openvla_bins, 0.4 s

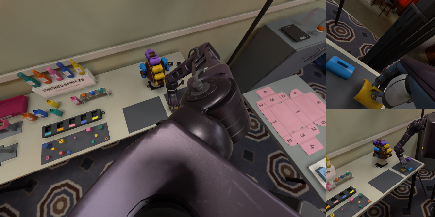R 77 -23 811, -1 35 94, 21 92 -34, 2, tips 12 31 104, 20 45 105, 6 47 104, -8 34 53, -18 33 48. Base. Head -51 66. Camera 1550, 0 -40 -91

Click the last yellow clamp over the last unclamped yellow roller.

113 110 115 183 115 125 0 129 132 127 127 126 127 127 127 127 128 128 126 128 129 127 128 128 128 128 128
